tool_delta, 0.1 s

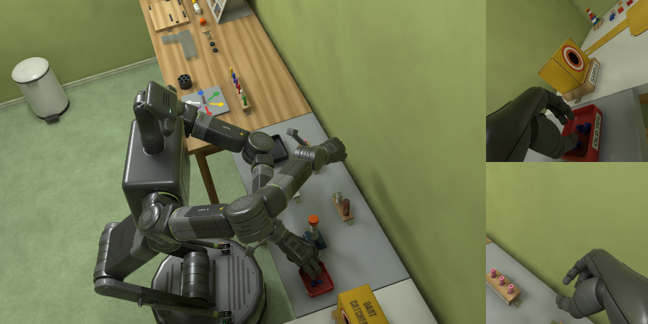R 108 1254 1054, -5 93 37, 83 -16 53, 8, tips 15 31 125, 15 64 125, 7 43 74, -10 40 66, -21 39 59. L 15 1411 720, 37 91 -19, -66 41 64, 20, tips 15 -30 124, 24 -65 126, 6 -64 125, -10 -40 65, -22 -40 58. Base. Camera 1466, -11 76 64, 99 14 0

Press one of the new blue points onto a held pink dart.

R500500500500500500494t501507498i501493498m500500499r500500499l500500500 L493517463499502500501t500500500i500500500m500500500r500500501l500500501 B500500500
